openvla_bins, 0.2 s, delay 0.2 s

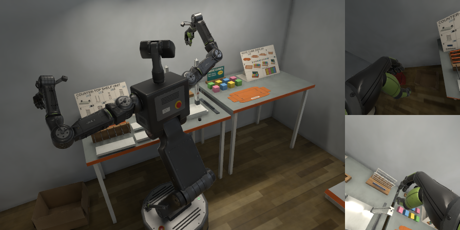R 127 -547 1786, 8 84 54, -40 -47 79, 22, tips 15 28 125, 24 66 125, 6 65 125, -10 40 66, -21 39 59. L -680 -40 1290, 0 81 58, 82 34 -47, 56, tips 15 -11 124, 21 -82 125, 4 -83 125, -13 -82 122, -27 -85 109. Base. Camera 1798, -7 -84 -53

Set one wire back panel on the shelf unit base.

121 145 157 128 128 128 59 128 128 128 128 128 128 128 128 128 128 128 128 128 128 128 128 128 128 128 128 128 151 128 128 128 128 128 128 128 128 128 128 128 128 128 128 128 128 128 128
